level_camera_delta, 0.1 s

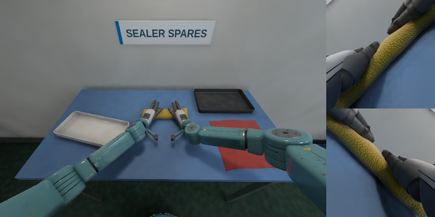R 81 578 472, -10 88 47, -16 -48 86, 29, tips 58 104 73, 27 143 97, 4 152 103. L -57 578 477, 13 87 47, -21 49 -85, 29, tips 58 -104 73, 27 -143 97, 4 -153 102. Base. Head 0 46. Camera 1348, 0 72 70, 100 0 0

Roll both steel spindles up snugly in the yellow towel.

R503505528499501499501t497499504i500500500m500500500 L499505528498499502501t497500502i500500500m500500500 B500500500 E500500
